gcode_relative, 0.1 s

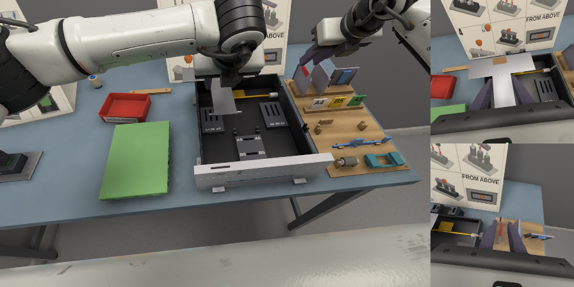R 630 -337 113, 57 0 -82, 1 -100 1, 30. L 550 -61 115, 57 1 -82, 1 -100 0, 53. Base. Head -6 56. Camera 141 -7 443, 56 -5 -83, -10 -100 0

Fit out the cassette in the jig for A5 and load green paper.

T2 G91 G1 X3.4 Y-19.7 Z-7.8 A0.0 B0.0 C0.0 S43.6
